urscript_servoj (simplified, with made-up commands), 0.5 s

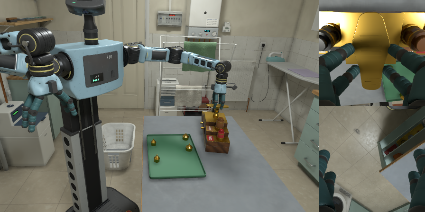R joints 28 112 -8 123 119 -97 -62, 327 -372 393, 0 0 -100, 0 100 0, 112, tips 19 -66 131, 19 66 131, -19 66 131, -19 -66 131. L joints 78 67 -80 71 -94 87 -56, 506 490 201, 0 0 -100, 52 -86 0, 42, tips 19 28 130, 19 -30 131, -19 -26 131, -19 24 131. Torso joints 827. Base. Camera 936 -655 707, -54 74 -41, 80 60 4
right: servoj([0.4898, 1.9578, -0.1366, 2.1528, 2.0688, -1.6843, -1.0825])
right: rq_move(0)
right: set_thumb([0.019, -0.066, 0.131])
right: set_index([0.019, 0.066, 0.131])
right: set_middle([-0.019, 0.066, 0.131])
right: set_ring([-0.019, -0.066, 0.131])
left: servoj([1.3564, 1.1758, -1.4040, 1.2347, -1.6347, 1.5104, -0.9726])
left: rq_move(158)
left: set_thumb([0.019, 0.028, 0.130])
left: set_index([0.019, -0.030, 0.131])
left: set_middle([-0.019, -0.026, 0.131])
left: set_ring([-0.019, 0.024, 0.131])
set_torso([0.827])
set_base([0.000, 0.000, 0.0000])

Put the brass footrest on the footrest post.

right: servoj([0.4922, 1.9581, -0.1391, 2.1533, 2.0688, -1.6842, -1.0830])
left: servoj([1.3399, 1.1742, -1.4075, 1.2314, -1.6348, 1.4907, -0.9744])
left: rq_move(189)
left: set_thumb([0.019, 0.025, 0.129])
left: set_index([0.019, -0.024, 0.130])
left: set_middle([-0.019, -0.020, 0.129])
left: set_ring([-0.019, 0.019, 0.129])
